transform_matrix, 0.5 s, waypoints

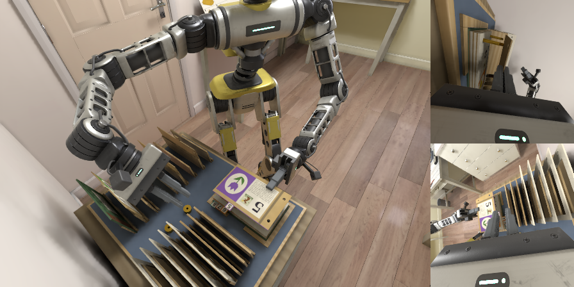R 532 -370 227, 35 60 -72, 50 -77 -40, 15. L 484 -122 76, 54 -84 0, 0 0 100, 1. Base. Camera 804 -340 642, -69 14 -71, 28 96 -7
right matrix: 0.793 0.496 0.354 0.532 0.214 -0.770 0.601 -0.370 0.571 -0.400 -0.717 0.227; gripper: 0.015
left matrix: 0.840 0.000 0.543 0.484 0.543 0.000 -0.840 -0.122 0.001 1.000 0.000 0.076; gripper: 0.001
base: 0.000 0.000 0.000

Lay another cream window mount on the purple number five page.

right matrix: 0.719 0.530 0.450 0.559 0.301 -0.821 0.485 -0.406 0.626 -0.213 -0.750 0.161
left matrix: 0.841 0.000 0.542 0.484 0.542 0.001 -0.841 -0.122 0.000 1.000 0.001 0.076; gripper: 0.000
